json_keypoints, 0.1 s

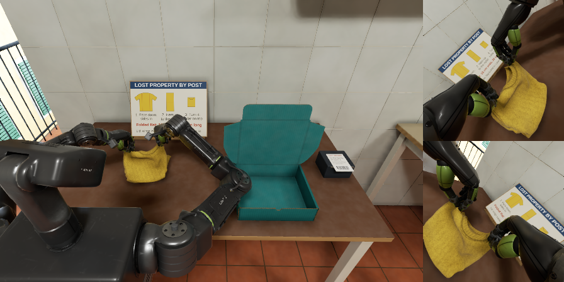R 567 -76 949, 17 13 -98, 80 57 21, 0, tips 15 48 121, 22 56 125, 5 55 125, -12 50 122, -28 52 109. L 530 59 943, 18 -9 -98, -87 45 -20, 0, tips 14 -49 120, 21 -59 126, 4 -57 126, -13 -51 122, -28 -53 109. Base. Camera -243 -308 1572, 80 1 -60, 1 -100 -1
{"right": {"points": [547.4, -91.9, 1066.4, 559.4, -81.9, 947.0, 575.4, -70.6, 951.2], "thumb": [15.3, 47.9, 121.2], "index": [22.5, 56.4, 125.4], "middle": [5.0, 55.0, 124.6], "ring": [-12.5, 50.3, 122.1], "little": [-27.8, 52.3, 109.4]}, "left": {"points": [508.2, 70.2, 1060.4, 521.1, 63.3, 940.9, 538.5, 54.3, 944.9], "thumb": [14.2, -49.2, 120.4], "index": [21.1, -58.9, 125.5], "middle": [4.3, -57.3, 125.6], "ring": [-12.8, -51.2, 122.0], "little": [-27.6, -53.0, 109.3]}, "base": [0.0, 0.0, 0.000]}

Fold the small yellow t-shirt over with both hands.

{"right": {"points": [528.9, -96.5, 1067.8, 543.3, -84.4, 948.9, 558.8, -72.7, 953.6], "thumb": [21.2, 80.5, 99.2], "index": [19.9, 32.8, 113.5], "middle": [5.1, 42.9, 118.4], "ring": [-12.5, 50.2, 122.1], "little": [-27.6, 52.9, 109.4]}, "left": {"points": [488.7, 69.1, 1062.3, 503.9, 61.0, 943.2, 521.2, 51.8, 947.7], "thumb": [21.1, -79.7, 100.1], "index": [19.8, -33.7, 113.5], "middle": [5.0, -43.7, 119.0], "ring": [-12.8, -52.0, 122.0]}}
